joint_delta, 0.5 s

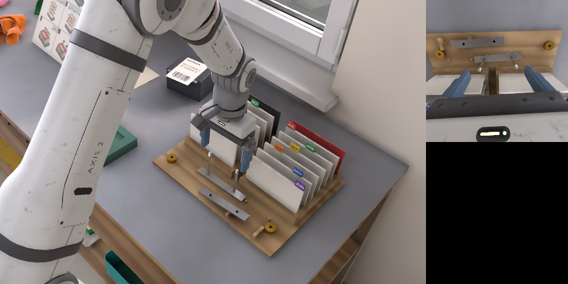R joints -2 34 107 0 39 8, 576 15 120, 0 -1 -100, 11 99 -1, 104. Torso joints 480. Camera -30 -309 826, 62 36 -70, 56 -83 6

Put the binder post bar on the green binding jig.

R499523500500476501500
